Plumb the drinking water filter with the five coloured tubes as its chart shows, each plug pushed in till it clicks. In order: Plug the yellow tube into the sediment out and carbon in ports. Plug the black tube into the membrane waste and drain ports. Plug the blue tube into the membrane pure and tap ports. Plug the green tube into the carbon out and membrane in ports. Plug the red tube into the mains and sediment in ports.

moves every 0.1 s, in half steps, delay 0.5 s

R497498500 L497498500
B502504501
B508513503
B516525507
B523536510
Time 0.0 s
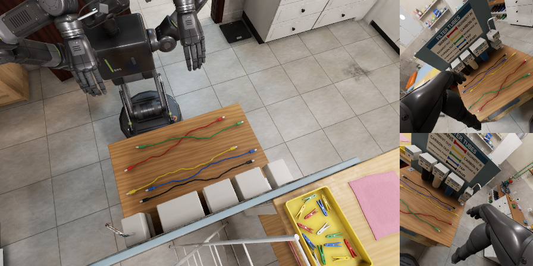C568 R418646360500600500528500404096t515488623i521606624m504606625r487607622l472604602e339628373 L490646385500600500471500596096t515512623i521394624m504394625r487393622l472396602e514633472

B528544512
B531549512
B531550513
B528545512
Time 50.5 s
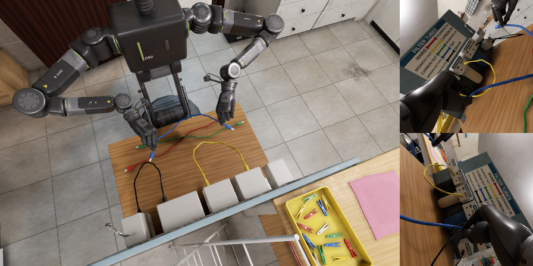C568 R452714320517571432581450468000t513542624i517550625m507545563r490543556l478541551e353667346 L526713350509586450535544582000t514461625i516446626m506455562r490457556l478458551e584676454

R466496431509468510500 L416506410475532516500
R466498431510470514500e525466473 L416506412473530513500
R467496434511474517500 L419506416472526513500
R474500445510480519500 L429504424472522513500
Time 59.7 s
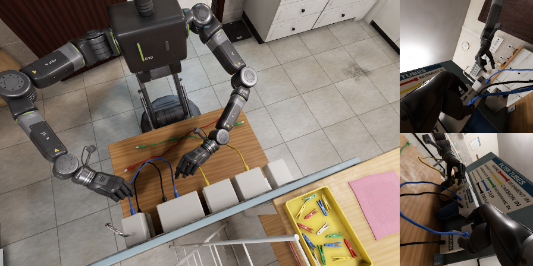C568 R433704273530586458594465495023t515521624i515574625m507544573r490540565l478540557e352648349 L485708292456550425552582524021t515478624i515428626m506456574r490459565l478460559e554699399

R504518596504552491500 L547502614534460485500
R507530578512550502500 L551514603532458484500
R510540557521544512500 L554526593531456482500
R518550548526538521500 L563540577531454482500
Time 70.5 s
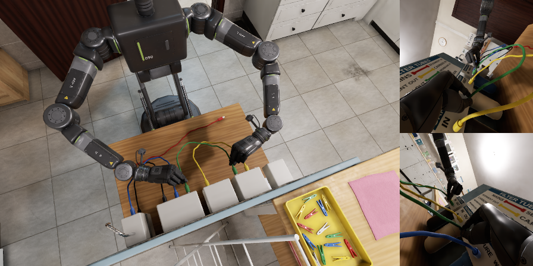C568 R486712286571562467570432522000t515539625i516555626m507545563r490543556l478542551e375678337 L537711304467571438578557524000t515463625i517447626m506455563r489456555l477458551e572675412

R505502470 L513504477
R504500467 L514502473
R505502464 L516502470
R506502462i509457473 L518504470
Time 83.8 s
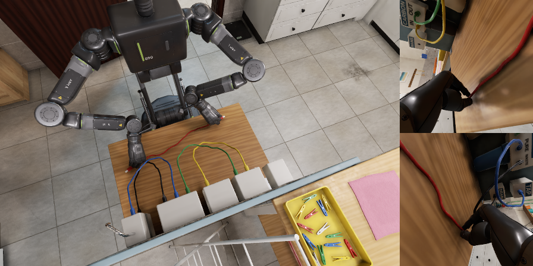C568 R425757314457586471553498415000t515538625i516554626m506543571r491540563l479539557e360683344 L525757375546586523451503587000t514463626i516446626m507456573r490460565l479461558e561684400

Rt499516494m500500497l500501498 Lm500500497l500500498
Rm500501498r500501498 Lm500500497r500499497l500499498
Rm500501498r499501499l500501499 Lm500500497l500499498
Rm500501499r499501499l500501499
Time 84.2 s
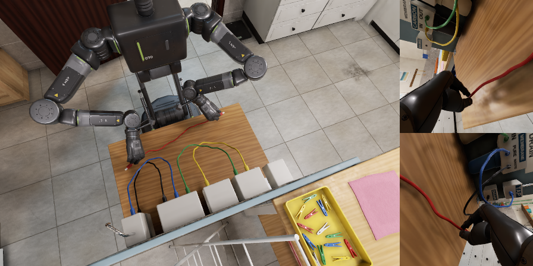C568 R425749316458586471553497415000t517538625i520553626m507543567r490540560l479539554e358680344 L524749377546586523451503587000t514463625i516446626m507456569r490460561l479460555e562679399

Rm500501499r500501499 Lm500499498r500499499l500499499
Rr500501499l500501499
Rr500502499 Lr499499499
Lr499499499
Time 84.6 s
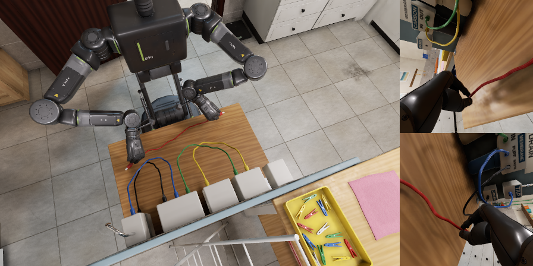C568 R425748316457586471553497415000t517537625i520553626m507544564r490541557l479540552e358680344 L524749377546586523451503587000t514462625i516445626m507456565r490459558l479460552e561678398

hold
Lr500499499
R505490504501498498500t500521492i500478490 L504490500499504502500t503478492i504522491
R512474507502492494500i500477490 L508474495497514503500t503477491i504523490
R522456510502486488500t500521492e481472506 L516458485493524506500i504524490
R530438516503480482500 L524442477490534509500
R536428518502474479500t502521492 L529434464483542511500
R538424519502470479500 L532436450477548509500t503473489i504527488
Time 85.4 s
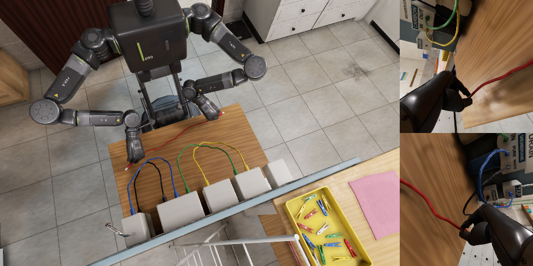C568 R425749316457586471553497415000t517537625i520553626m506545562r490543556l478542551e358680344 L524749377546586523451503587000t514462625i516445626m507455563r490458556l478458551e561678398

R538430519499470480500 L535440447474548507500t504469486i505531485
R539434515497470480500 L539440453467546507500t504465483i506534481
R544438513497468480500e477476515 L541442466466544506500t505462481i507537479e546502650
R550442510496468477500e482480513 L540442479465544502500t506459477i509541475
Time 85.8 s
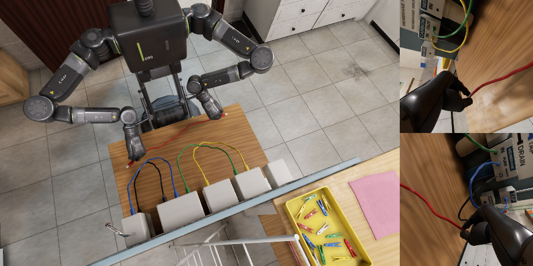C568 R429741318467589469560495420000t515538625i517554626m506545562r490543556l478542551e355675345 L527741373546588512466505594000t515462625i517446626m507455563r490457556l478458551e568669405

R557446507495468474500e486488508 L539444487467546498500t506457476i509542473
R568452502494464470500e497500503 L535446492469548497500
R581462495495462464500t502523491i504474489e511512493 L537456486474550496500e492522610
R592474488495462462500t503527488i505471486e526522482 L545468472481550495500
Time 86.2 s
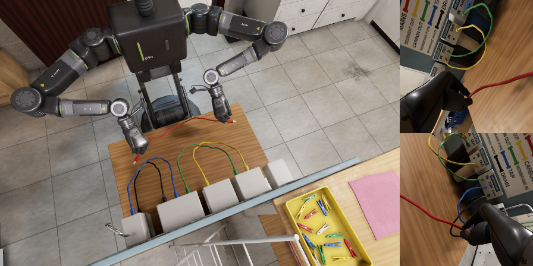C568 R439726321488592463574484435000t515538625i517554626m506545562r490543556l478542551e348670350 L534728361539590481499522598000t514463625i516446626m507455563r490457556l478458551e580660428

R603486482495462462500t504531486i506467483e543536471 L552482460489550494500
R614496475493460463500t504534483i507464480 L555486450496552494500
R620506473492462465500t505538480i508461476 L557492447502552494500
R622508472489466466500t506541477i509458473 L559494447508550490500e504464422
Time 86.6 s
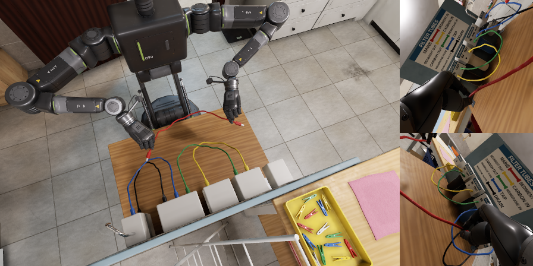C568 R452715322515591461584467456000t515538625i517554626m506545562r490543556l478542551e346667351 L541716356528581449530543585000t514462625i516446626m507455563r490457556l478458551e584662458

R613508472487474467500 L550498453514546486500e500476415
R603508477486482469500e553566497 L541498460518540486500e496486415
R586506477490488475500e594634529 L534498462515532489500e491490417
R585502473490486477500t505537480i508459476e594576506 L529496462507526492500
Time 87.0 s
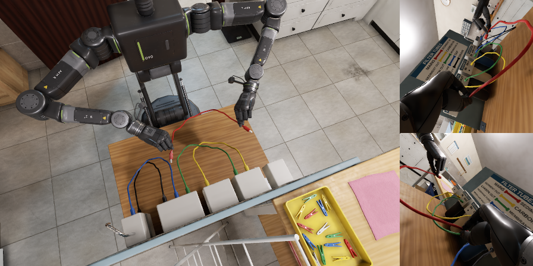C568 R475710319549580466581444482000t515538625i516553626m506545562r490543556l478542551e355674345 L551711348509575434560548564000t514462625i516445626m507455563r490457556l478458551e584662464

R587522458494486483500t504532485i507465481e603562500 L527498457501520498500
R572514446497492486500t505535482i508461478 L529500451498514499500t505464482i508537480m500500499
R539500453497496492500t506538479i509458474 L527500452498510499500t504472488i506530486r500499499l500499499
R517496461t505537480i508459476 L518496460t503478491i504524490
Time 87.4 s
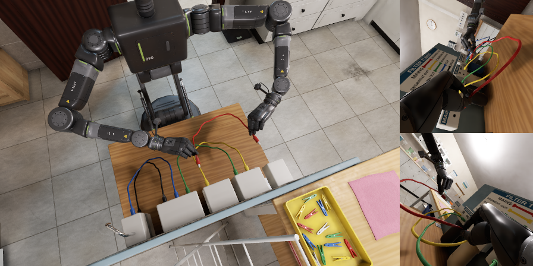C568 R498711314570566472569428501000t515539625i516554626m507545562r490543556l478542551e371690341 L562711338495580441582537543000t514462625i516445626m507455563r490457556l478458551e584656447

R506496474t504530486i507466483m500500499r500500499 L506494472t503477491
R502496490t503522491i505474488r500501499l500501499
Rt502521492i504476490r500500499 L498496499500500500500
Lr500500501l500501501
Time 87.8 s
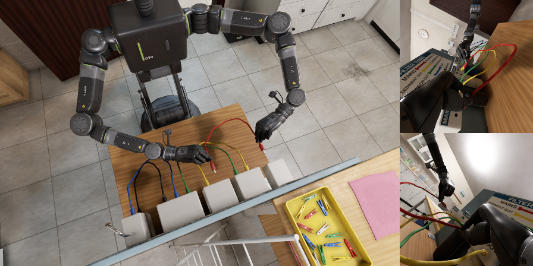C568 R513712307579556475559420509000t515539625i516554626m507545562r490543556l478542551e388699341 L569711328488582444589534530000t514462625i516445626m507455563r490457556l478458551e581657431

Rm500500501l501499501 Lm500500501
Rr500500501
L497498501
hold
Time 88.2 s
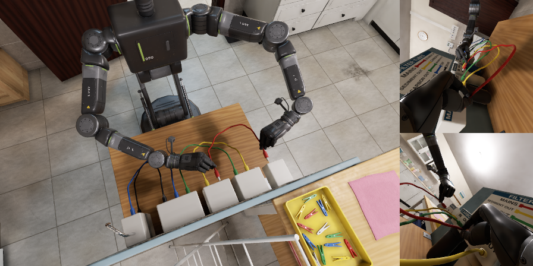C568 R516712301580555475559420511000t515538625i516554626m507545562r490543555l478542550e393698340 L571711322487582444590534528000t515462625i517446626m507455562r490457555l478457550e578659423

hold
R495498502 L497496501
R493498502
L496496500
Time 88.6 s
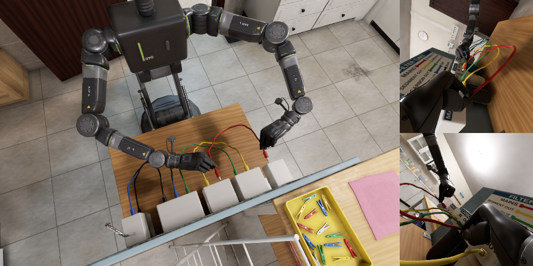C568 R516712301580555475559420511000t515538625i517554626m507545562r490543555l478542550e393698340 L572711322486582444590534528000t515462625i517446626m507455563r490457556l478458551e578659423

hold
hold
hold
R499496497506502502500 L499496497496498499500
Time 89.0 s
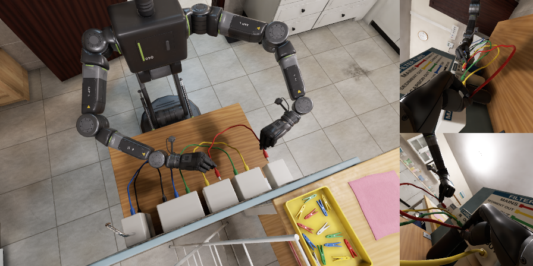C568 R516712301580555475559420511000t515538625i517554626m507545563r490543556l478542551e393698340 L572711322486582444590534528000t515462625i517446626m507455563r490457556l478458551e578659423

R498494493512504502500 L498496493494494498500
R499492491511504504500 L499498491494494498500
R500496494509502504500 L499498491494496498500
R500496494 L499498491496498499500
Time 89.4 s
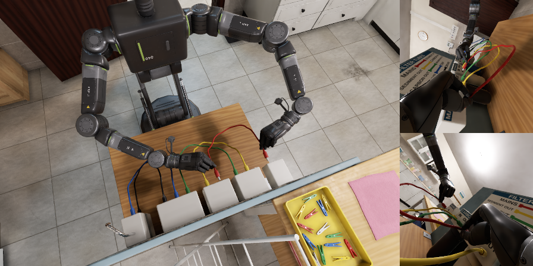C568 R516712301580555475559420510000t515538625i517554626m507545563r490543556l478542551e393698340 L571711322486582444590534528000t515462625i517446626m507455563r490457556l478458551e578659423

R500498496 L500496494
R500496496 L500496494
R500496494 L500496494
R501498492 L501496492
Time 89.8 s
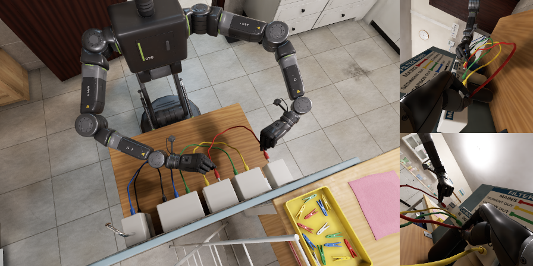C568 R516712300578558477560420504000t515538625i517554626m507545563r490543556l478542551e393696338 L572711320489580441589534530000t515462625i517446626m507455563r490457556l478458551e578659423

R501498492 L501498492
R498498493 L500498494t502475490i503525489
Rt502525489i504472487 Lt503471487i504529486l501500500
Rt503529487i505469484 Lt503467485i505533483
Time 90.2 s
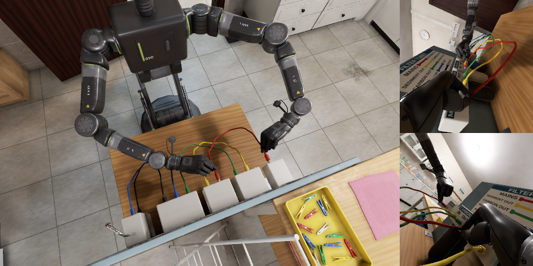C568 R517711298578559478561421503000t515538625i517554626m507545563r490543556l478542551e394694338 L572711318490579440589534530000t515462625i517446626m507455563r490457556l478458551e578660422

Rt503533484i506465481 Lt504464482i506536480
R498498493t505538480i508460476 L500498496t506459478i508541475
R499500487t506541477i509457472 L504498489t506457476i509543473
R500502477 L508498479
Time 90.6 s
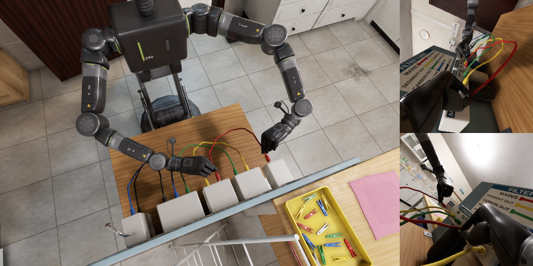C568 R517711297578559479561421503000t515538625i517554626m507545563r490543556l478542551e395694338 L573711317490580440589534530000t515462625i517446626m507455563r490457556l478458551e577660420

R501504468 L509498471
R502504467 L510500469
R502504462 L512498468t505462480i508539478
R501506458 L514498464t504466484i506534482
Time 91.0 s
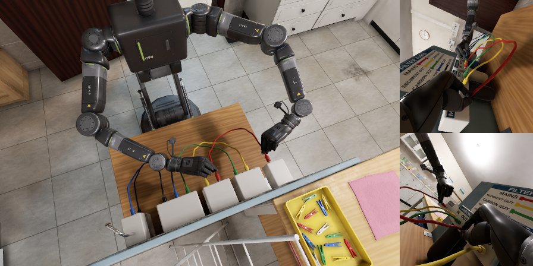C568 R517711297578559479561421503000t515538625i517554626m507545563r490543556l478542551e396694338 L573711317490580440589534530000t515462625i517446626m507455563r490457556l478458551e577660420

R501508458t505540477 L512500464t503471488i505529486m500501501r500501501l500500501
R502508462 L510504469t503476490i504525489m500501502r500501502l501501502
R498508465 L511502472t502479492i503522491m500501503r500501502
Lt501484495i502516494m500500503r500501503l501501502
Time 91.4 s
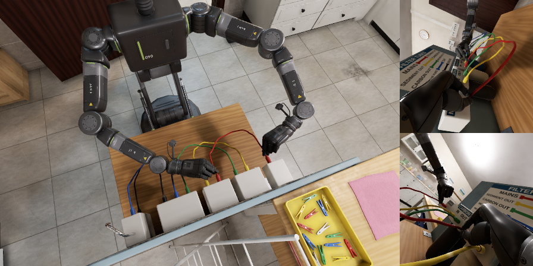C568 R518712295578559480560420504000t515538625i517554626m507545563r490543556l478542551e399693337 L574712315489580441590534529000t515462625i517446626m507455563r490457556l478458551e574662415

R500508466 Lt501488497i501512496m500500504r500501503l500501502
R498506471 L509502478t501487496i501513495l500501503
R498504484 L502500488t500486496i500515495
R498500495 L498500499t500485495i502516494m500500501r500500501
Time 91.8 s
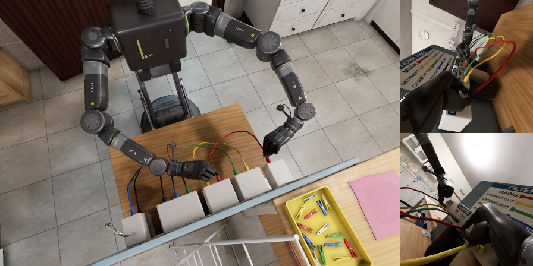C568 R518712293579559480560420504000t516538625i517554626m507545563r490543556l478542551e401692337 L574711314489580441590534529000t515462625i517446626m507456564r490458558l479459552e572664411

R497498503 L495498507t500485495i502516494
R495496507 L495496509t500489496i502512496
R494496504 L493498508t499487496i501514495m500500501
L494496504t500486496i502515495
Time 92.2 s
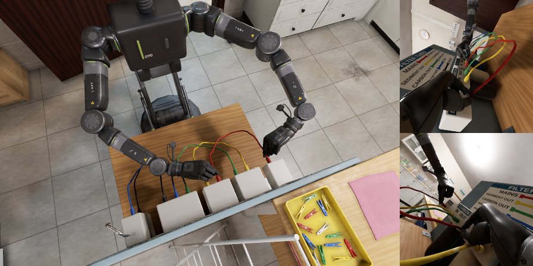C568 R518712294578559480560420504000t516538625i517554626m507545563r490543556l478542551e401692337 L574711314489580441589534529000t517462625i517445627m507456568r490459561l479460555e572664411

Lt500485495i503516494
Lt500484495i503518494m500500499l500499499
Lt501483494m500500498r500500498
Rt504534483i507463479 Lt501482493i504520492m500500497l500499498
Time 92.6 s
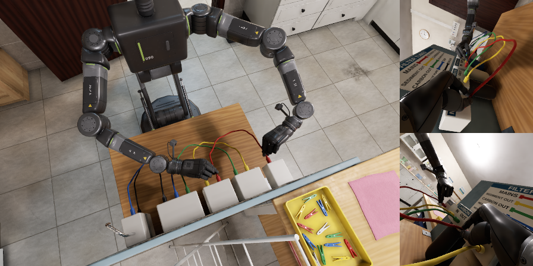C568 R518712295578559479561421502000t515539624i516554626m507545563r490543556l478542551e397693337 L574711315490580440589534530000t516462625i516445626m507456569r490459561l479460556e576661417

Rt504530486i507467483 Li503518493
R495494502t502517492i503481491m500499503r500499502l500499501 L498496506t500492496i502508497m500500501r500500501l501501501
R490492505t501496498i500504498m500498507r500498506l501497504 L498490510t500507499i500493499m500501505l500500503
R480484507t500485500i498517499m500497509r500496507l500499506 L498480516t499515499i499484499m500500506r500500502l500501505
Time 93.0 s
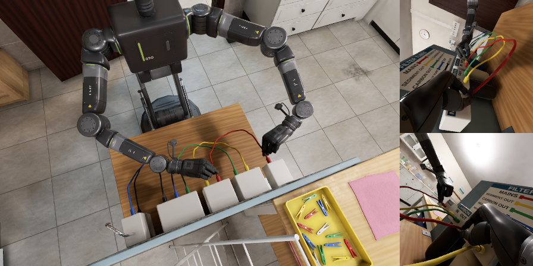C568 R518712295578559478561421503000t515539624i516554626m507545563r490543556l478542551e397693337 L574711315490579440589534530000t516462626i516445627m507456569r490459561l478460555e576661418

R470476516t498482501i496519499m500499508r500498507l500499505 L498470527t500517500i499482499m500500505r500500502l500501504
R462474520t499486501i497515500m500500503 L496466533t500511500i499488500e509476531
R464482523t500495500i499504500m500501502r500500502l500500502 L493474536t500504500i500496500r500500502e511478532
R463490531r500500502 L489486541
R460498545l501500502 L482496553i500501500r499500502
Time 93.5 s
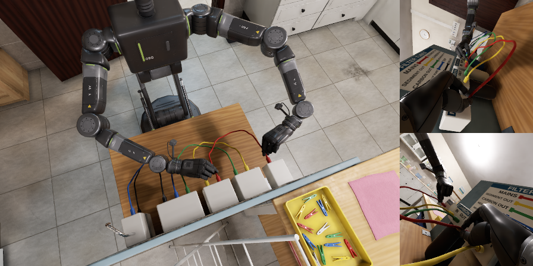C568 R517711294578559478561421502000t517538624i519555626m507544566r490542558l478540552e396693337 L574711315490579440589534530000t515463624i516444626m507456569r490459561l479460555e577661419

R452502563 L471502570
R445502577 L461506586
R439504588 L455508596r500501501
R437504587 L455508596
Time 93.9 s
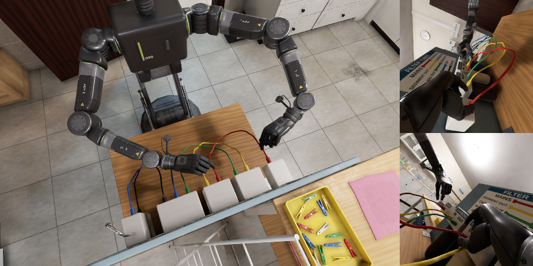C568 R511707298578559478561421503021t515522624i515573625m507543573r490540565l478539557e388691337 L573705322490579440589534530021t515478624i515428625m507456574r490459563l478461559e579656426

R437508587 L455510596
R440508584 L456510592
R444508579 L458510587
R450506571 L465508576
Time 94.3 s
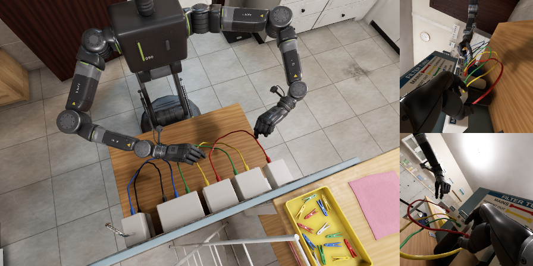C568 R501707311578559478561421502021t515522624i515572625m507543574r490540566l479539559e375694342 L568706336490579440589534530021t515478624i515428625m507456574r490459565l478461559e583655443

R462504554 L474504558
R475502533 L482502536
R488502515 L492502516
hold
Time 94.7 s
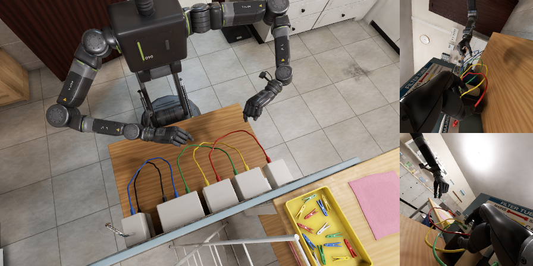C568 R488709329578559478561421502021t515522624i515572625m507543574r490540566l479539559e359699351 L559708356490579440589534530021t515478624i515429625m507456574r490460566l478461559e584660464

hold
L499498497
hold
R498498499
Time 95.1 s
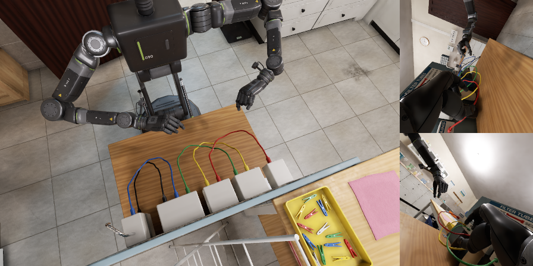C568 R480710341578559478561421503021t515522624i515572625m507543574r490540566l479539559e351702359 L553710369490579440589534530021t515478624i515429625m507456574r490460566l478461559e581665478

R499500497 L499498497
hold
hold
hold
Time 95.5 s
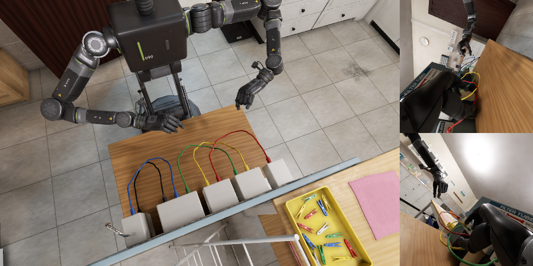C568 R480710342578559478561421503021t515522624i515572625m507543574r490540566l479539559e350702359 L553710370490579440589534530021t515478624i515429625m507456574r490460566l478461559e581665478

hold
hold
hold
hold
hold
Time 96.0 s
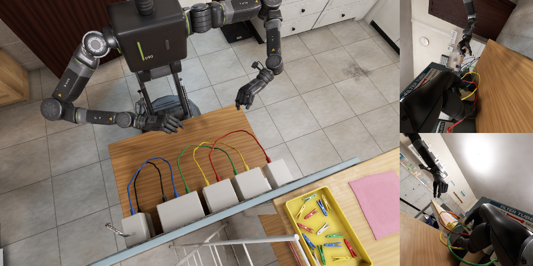C568 R480710342578559478561421503021t515522624i515572625m507543574r490540566l479539559e350702359 L553710369490579440589534530021t515478624i515429625m507456574r490460566l478461559e581665478

hold
hold
hold
hold
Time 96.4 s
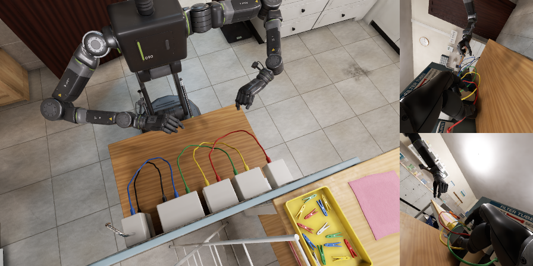C568 R480710342578559478561421503021t515522624i515572625m507543574r490540566l479539559e350702359 L553710370490579440589534530021t515478624i515429625m507456574r490460566l478461559e581665478

hold
hold
hold
hold
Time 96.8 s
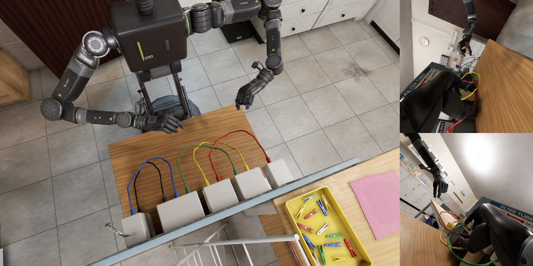C568 R480710342578559478561421503021t515522624i515572625m507543574r490540566l479539559e350702359 L553710370490579440589534530021t515478624i515429625m507456574r490460566l478461559e581665478

done
